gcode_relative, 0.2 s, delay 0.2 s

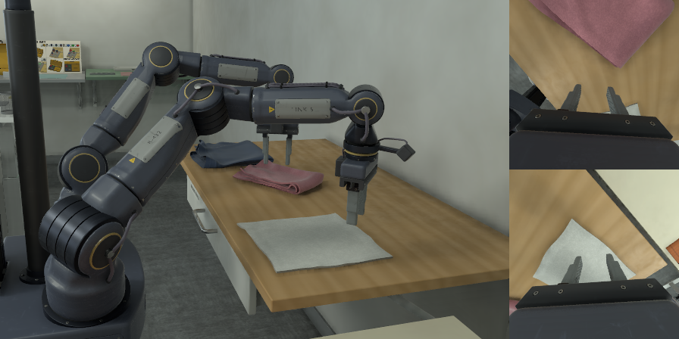R 587 -199 977, 3 5 -100, -68 -73 -6, 45. L 569 222 977, -3 -11 -99, 90 -44 2, 48. Base. Camera 84 -1078 1354, 30 91 -28, 95 -30 3

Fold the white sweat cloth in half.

T1 G91 G1 X10.2 Y4.6 Z-3.7 A1.1 B2.3 C-7.4 S45.4
T2 G91 G1 X12.3 Y-27.4 Z-1.5 A-1.8 B0.8 C3.5 S48.4
